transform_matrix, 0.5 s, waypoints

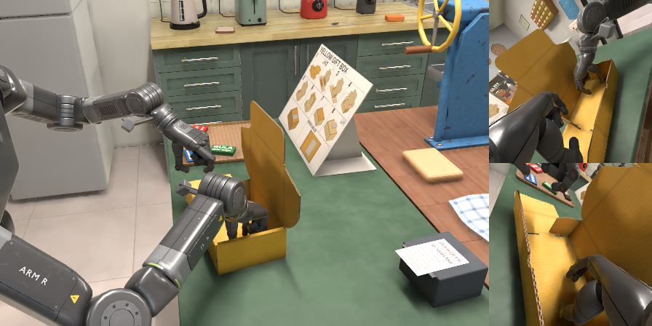R 514 0 22, 0 1 -100, 66 75 0, 48, tips 15 15 124, 24 78 125, 6 79 125, -10 40 66, -21 39 59. L 448 175 110, 16 -13 -98, -74 64 -20, 28, tips 16 -18 107, 16 -77 108, 7 -44 74, -10 -40 66, -21 -39 60. Base. Camera 331 -808 688, 20 85 -49, 97 -25 -3
right matrix: -0.754 0.657 -0.005 0.514 0.657 0.754 0.008 0.000 0.009 0.003 -1.000 0.022; gripper: 0.048; thumb: 0.015 0.015 0.124; index: 0.024 0.078 0.125; middle: 0.006 0.079 0.125; ring: -0.010 0.040 0.066; little: -0.021 0.039 0.059
left matrix: -0.653 -0.741 0.156 0.448 -0.758 0.639 -0.133 0.175 -0.001 -0.205 -0.979 0.110; gripper: 0.028; thumb: 0.016 -0.018 0.107; index: 0.016 -0.077 0.108; middle: 0.007 -0.044 0.074; ring: -0.010 -0.040 0.066; little: -0.021 -0.039 0.060
base: 0.000 0.000 0.000

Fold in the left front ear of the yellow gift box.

right matrix: -0.754 0.657 -0.003 0.513 0.657 0.754 0.009 0.000 0.008 0.005 -1.000 0.001; gripper: 0.046; thumb: 0.015 0.018 0.124; index: 0.024 0.076 0.125; middle: 0.006 0.077 0.125; ring: -0.010 0.041 0.065
left matrix: -0.651 -0.744 0.153 0.446 -0.759 0.637 -0.133 0.174 0.001 -0.203 -0.979 0.111; thumb: 0.015 -0.017 0.106; index: 0.016 -0.077 0.107; middle: 0.007 -0.044 0.073; ring: -0.010 -0.041 0.066
